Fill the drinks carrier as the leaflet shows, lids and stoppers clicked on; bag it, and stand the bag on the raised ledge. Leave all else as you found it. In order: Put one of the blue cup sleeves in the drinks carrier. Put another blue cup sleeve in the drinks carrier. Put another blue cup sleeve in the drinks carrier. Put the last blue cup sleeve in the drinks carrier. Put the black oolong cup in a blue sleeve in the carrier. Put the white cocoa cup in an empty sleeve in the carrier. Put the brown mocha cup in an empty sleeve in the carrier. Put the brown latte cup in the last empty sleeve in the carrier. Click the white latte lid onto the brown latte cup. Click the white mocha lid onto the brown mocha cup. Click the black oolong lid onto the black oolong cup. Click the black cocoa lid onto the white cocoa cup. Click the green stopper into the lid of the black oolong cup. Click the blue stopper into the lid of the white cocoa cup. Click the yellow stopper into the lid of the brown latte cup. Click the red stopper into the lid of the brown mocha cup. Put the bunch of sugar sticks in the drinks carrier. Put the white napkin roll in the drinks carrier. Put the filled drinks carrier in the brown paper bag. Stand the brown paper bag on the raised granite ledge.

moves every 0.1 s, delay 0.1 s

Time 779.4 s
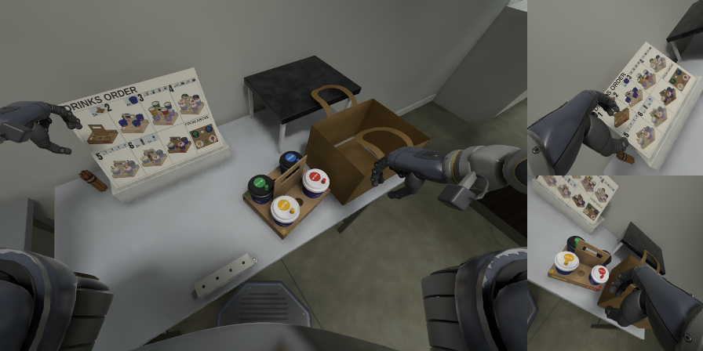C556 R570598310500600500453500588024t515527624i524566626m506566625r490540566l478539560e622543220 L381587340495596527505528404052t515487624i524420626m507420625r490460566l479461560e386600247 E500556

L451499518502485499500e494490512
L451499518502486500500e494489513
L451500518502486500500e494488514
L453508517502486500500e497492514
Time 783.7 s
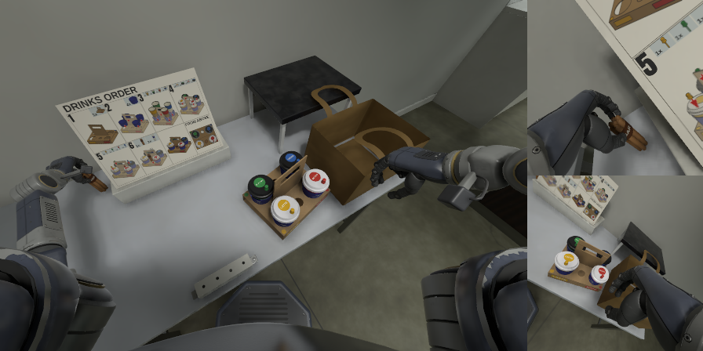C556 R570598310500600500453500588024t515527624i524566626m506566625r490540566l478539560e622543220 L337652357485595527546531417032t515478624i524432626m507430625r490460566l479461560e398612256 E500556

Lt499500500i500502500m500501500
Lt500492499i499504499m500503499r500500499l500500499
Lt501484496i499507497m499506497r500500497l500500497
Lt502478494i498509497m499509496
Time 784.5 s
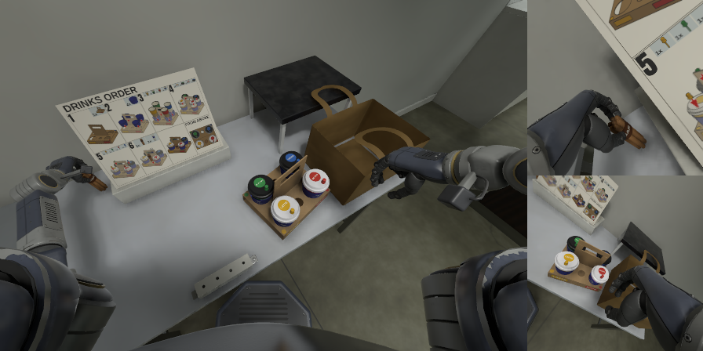C556 R570598310500600500453500588024t515527624i524566626m506566625r490540566l478539560e622543220 L337652357485595527546531417027t515476624i524435625m506433625r490460562l479460556e398612256 E500556

L502466498e493494495
L506459495500502500500t502479494i499510497m500509497r500499497l500500498
L511455493500504500500
L514450492500504500500
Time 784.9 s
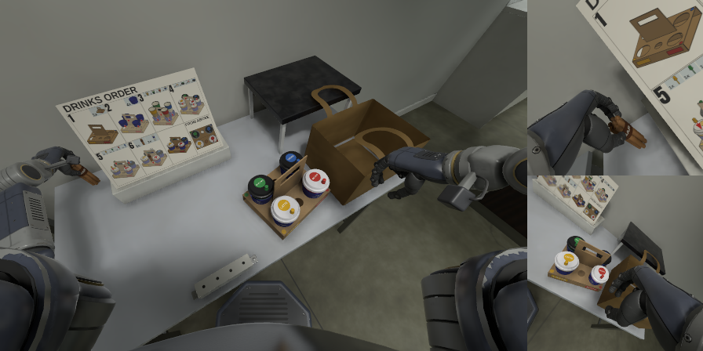C556 R570598310500600500453500588024t515527624i524566626m506566625r490540566l478539560e622543220 L339637356485595528545531416027t515476624i524435625m506433625r491460558l479460553e396610254 E500556

L517449490500505500500r499499499l500499499
L520451489500506499500e489490492
L525455486500506499500e491491490
L532462481500507499500r500499499l500499499e496497488
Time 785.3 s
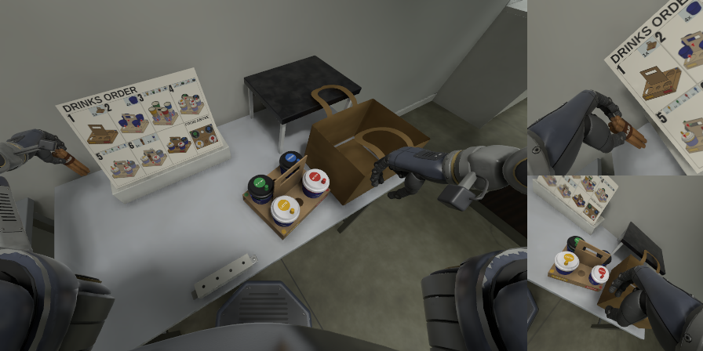C556 R570598310500600500453500588024t515527624i524566626m506566625r490540566l478539560e622543220 L347615352488595529538531413027t515476624i524435625m506433625r490459557l479459552e393607251 E500556

L539471477500508500500e502503486
L544482475499508500500
L547491474499508499500r500498499
L548497474500508499500
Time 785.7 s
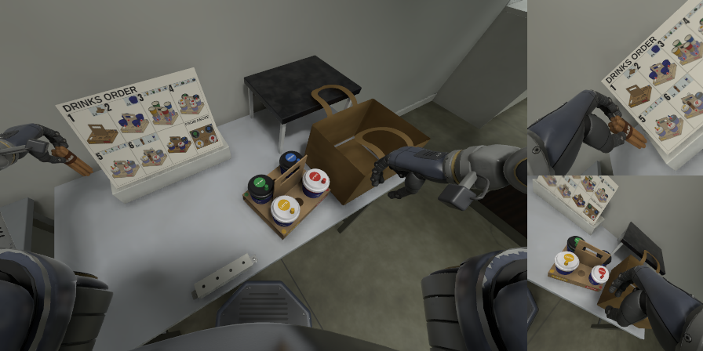C556 R570598310500600500453500588024t515527624i524566626m506566625r490540566l478539560e622543220 L364604342490595530528531409027t515476624i524435625m506433625r490458556l478459551e394609244 E500556

L548499475500508499500e529523494
L549500476500508499500e537527505
L551501479499508499500e539526510
L552501483499508499500e533519507
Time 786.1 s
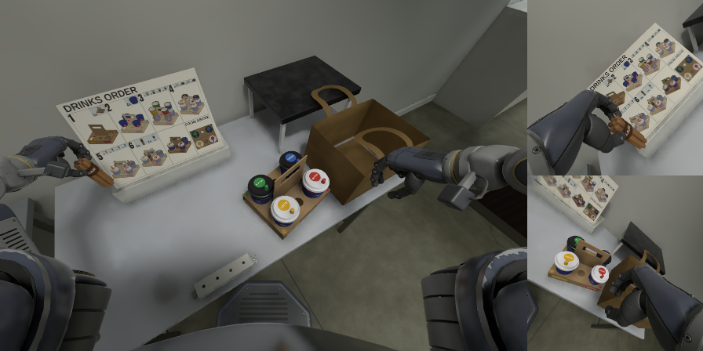C556 R570598310500600500453500588024t515527624i524566626m506566625r490540566l478539560e622543220 L386604331494595531518532407027t515476624i524435625m506433625r490457556l478459551e407619242 E500556

L553500488499508500500e525513503
L554500494500508500500e520510502
L554500499500508499500e516507504
L553500504499509499500e511504506
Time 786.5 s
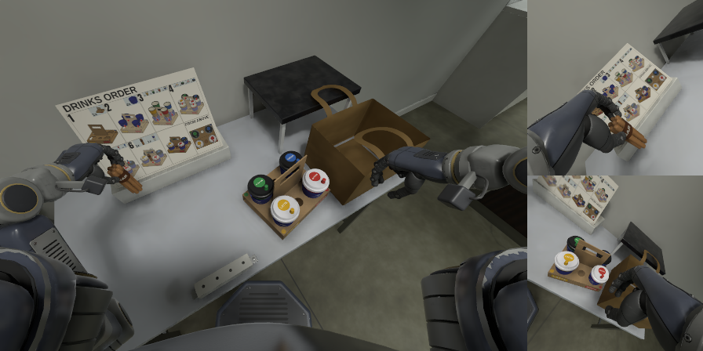C556 R570598310500600500453500588024t515527624i524566626m506566625r490540566l478539560e622543220 L409604327497595531507531405027t515476624i524435625m506433625r490457556l478459551e419626243 E500556

L552500509499509499500e506502509
L551500513500508499500e499500513
L551500516500507500500e492498517
L550500518500507500500e488495522
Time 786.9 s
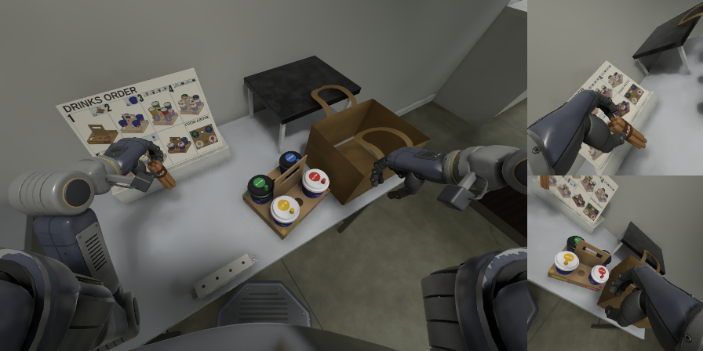C556 R570598310500600500453500588024t515527624i524566626m506566625r490540566l478539560e622543220 L433604332502595530495530405027t515476624i524435625m506433625r490457556l478459551e422627247 E500556

L549499518501507499500e487493527
L549499519501507499500e489491532
L548502519500508500500e494491532
L548507518500508500500e501493528
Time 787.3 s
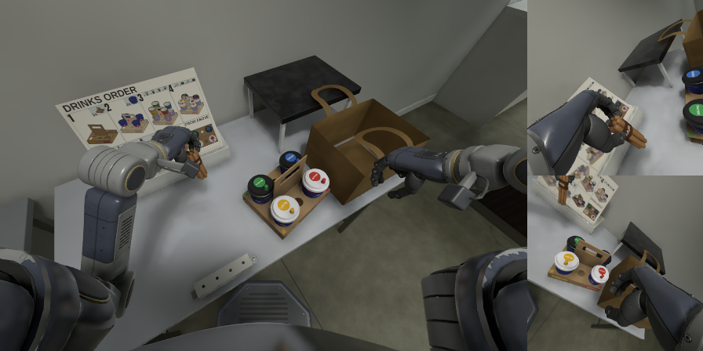C556 R570598310500600500453500588024t515527624i524566626m506566625r490540566l478539560e622543220 L455604341505595530485531406027t515476624i524435625m506433625r490457556l478459551e416623260 E500556

L543517516501507500500e508500513
L534531512501506499500e515510492
L521531507500505499500e515512483
L508516502e508506489
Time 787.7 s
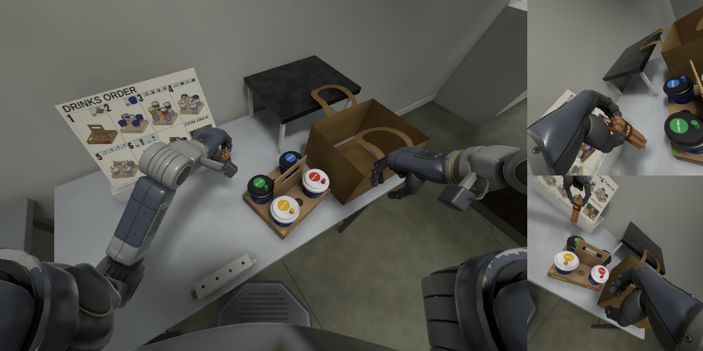C556 R570598310500600500453500588024t515527624i524566626m506566625r490540566l478539560e621543220 L473614347508595529475530408027t515476624i524435625m506433625r490457556l478459551e419623266 E500556

hold
hold
hold
hold
hold
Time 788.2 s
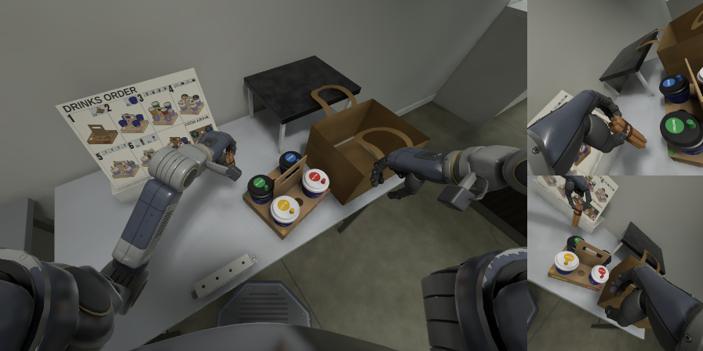C556 R570599310500600500453500588024t515527624i524566626m506566625r490540566l478539560e622543220 L474617348509595529474530408027t515476624i524435625m506433625r490457556l478459551e421625263 E500556

L498500498
hold
hold
L499499499
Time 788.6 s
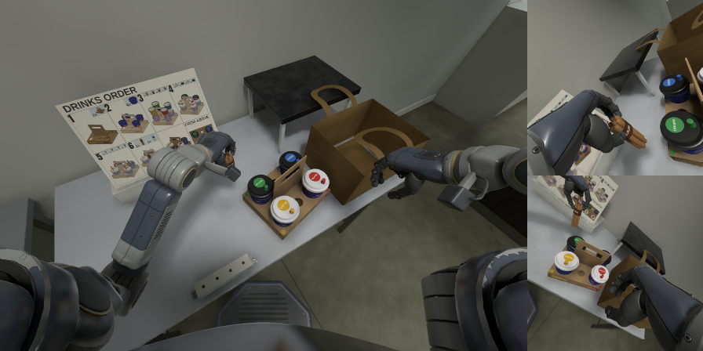C556 R570598310500600500453500588024t515527624i524566626m506566625r490540566l478539560e622543220 L474617347509595529474530408027t515476624i524435625m506433625r490457556l478459551e421625263 E500556

hold
hold
Re502510501
Re503516502
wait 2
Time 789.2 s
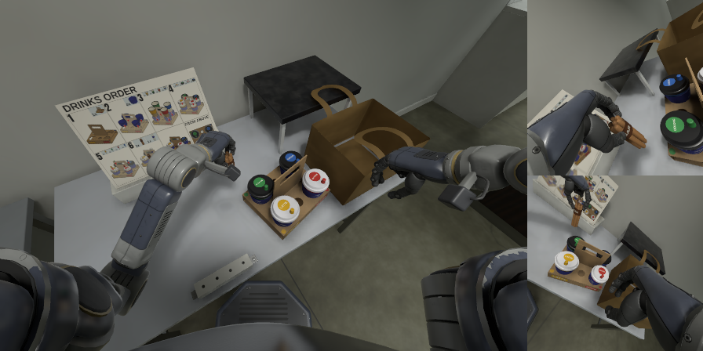C556 R570598310500600500453500588024t515527624i524566626m506566625r490540566l478539560e622546220 L474616347509595529474530408027t515476624i524435625m506433625r490457556l478459551e421625263 E500556

hold
hold
B498496505
B495487516
B490475531
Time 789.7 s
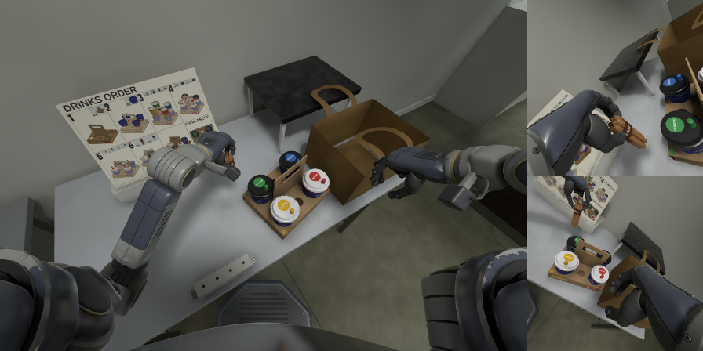C556 R570598310500600500453500588024t515527624i524566626m506566625r490540566l478539560e623547220 L474617347509595529474530408027t515476624i524435625m506433625r490457556l478459551e422625263 E500556

B486465544
B483456554
B481448562
B479444569
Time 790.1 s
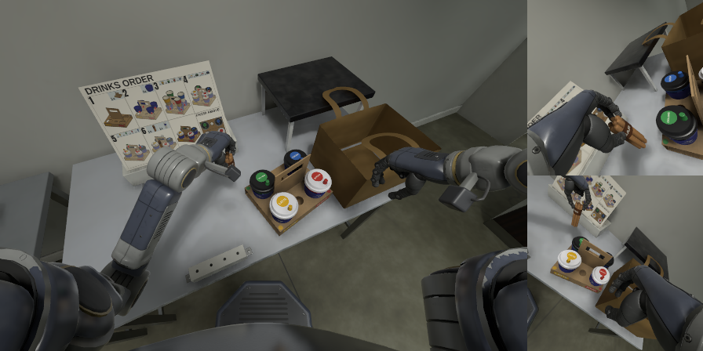C556 R571598310500600500453500588024t515527624i524566626m506566625r490540566l478539560e623547220 L474616347509595529474531408027t515476624i524435625m506433625r490457556l478459551e422625263 E500556

B479442571
B480443570
B481447566
B482453559
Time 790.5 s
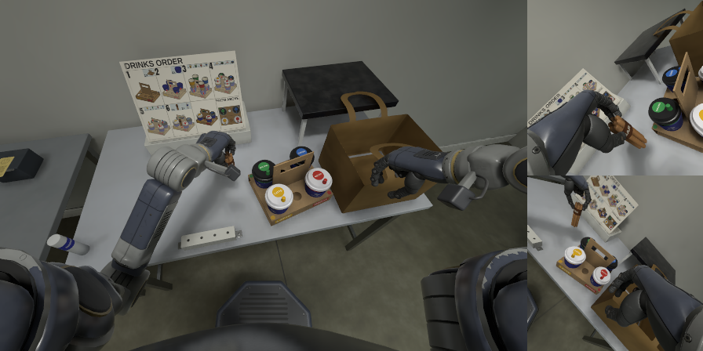C556 R570598311500600500453500588024t515527624i524566626m506566625r490540566l478539560e622547221 L473616348509595529474531408027t515476624i524435625m506433625r490457556l478459551e421625264 E500556

B485460549
B489470537
B493482524
B497493510
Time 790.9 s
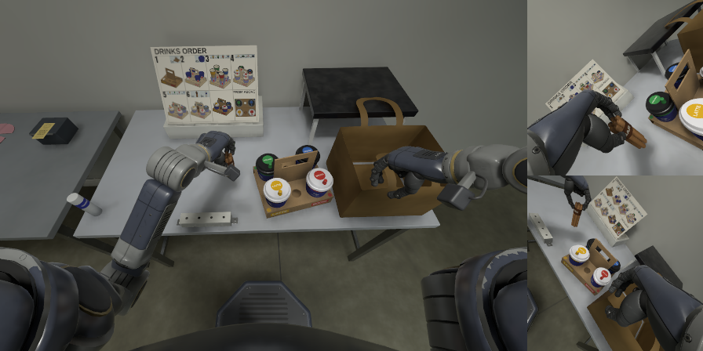C556 R570598311500600500453500588024t515527624i524566626m506566625r490540566l478539560e621547222 L473616348508595529474531408027t515476624i524435625m506433625r490457556l478459551e420625264 E500556

hold
hold
hold
L502499498
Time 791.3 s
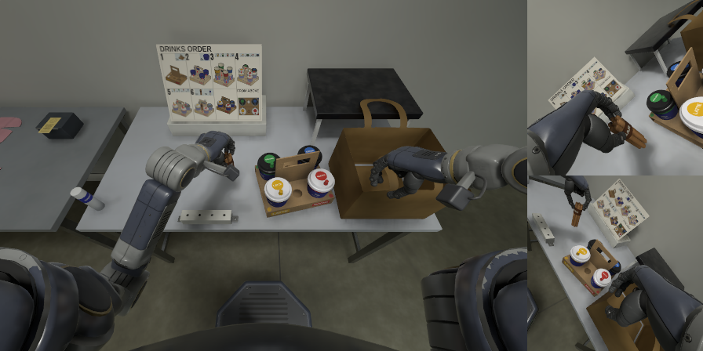C556 R570598310500600500453500588024t515527624i524566626m506566625r490540566l478539560e623546221 L473617348509595529475530408027t515476624i524435625m506433625r490457556l478459551e422625263 E500556

hold
hold
hold
hold
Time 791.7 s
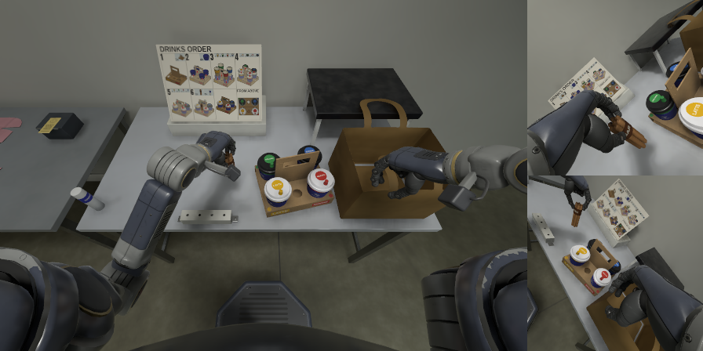C556 R570598310500600500453500588024t515527624i524566626m506566625r490540566l478539560e622547220 L473616348509595529474530408027t515476624i524435625m506433625r490457556l478459551e421625263 E500556

L515488490
L532479480
L541483475
L543493475
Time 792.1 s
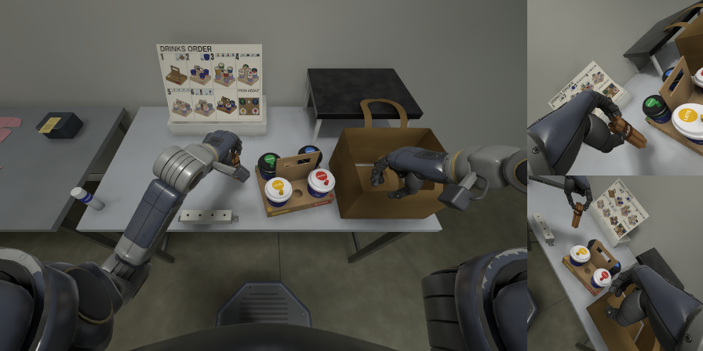C556 R570598310500600500453500588024t515527624i524566626m506566625r490540566l478539560e623547220 L481612343509595529474530408027t515476624i524435625m506433625r490457556l478459551e422623269 E500556

L545498478e518493528
L547499484e522489534
L548500495e527486536
L548500505e531484535
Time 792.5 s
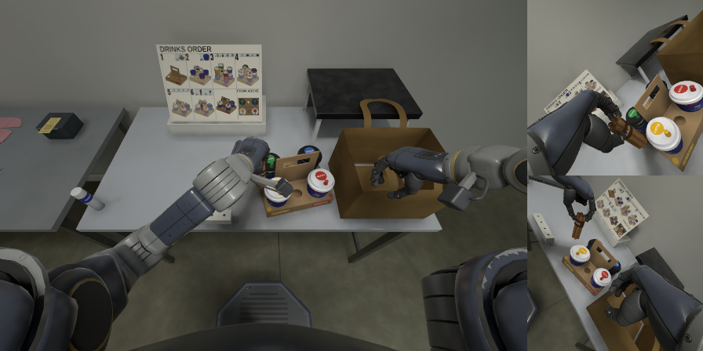C556 R570598310500600500453500588024t515527624i524566626m506566625r490540566l478539560e622547220 L501610334509595529475531408027t515476624i524435625m506433625r490457556l478459551e430620283 E500556

L548499513e532483531
L546500517e531482526
L542505517501501499500e527486518
L535512514e521492509
